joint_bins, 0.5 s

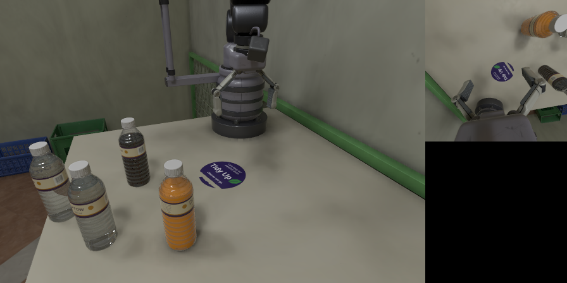R joints 21 34 106 0 40 -21, 400 -157 976, 0 0 -100, 0 -100 0, 92. Camera 796 -336 1142, -85 25 -47, 29 96 -2

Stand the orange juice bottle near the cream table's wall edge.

150 151 85 128 148 106 172
